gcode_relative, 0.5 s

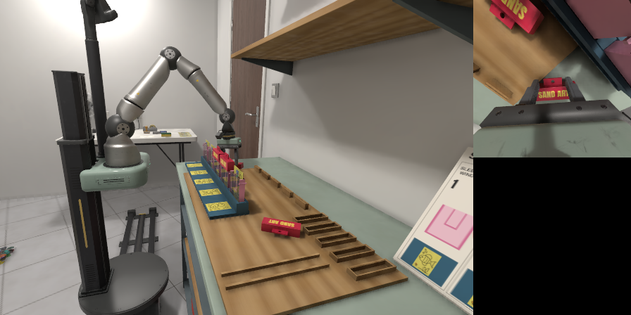R 525 -48 39, 7 -7 -99, -78 62 -10, 53. Base. Camera 231 -1134 364, 28 93 -26, 96 -28 3

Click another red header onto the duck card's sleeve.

G91 G1 X0.1 Y-0.2 Z-12.4 A0.0 B0.0 C0.0 S29.9
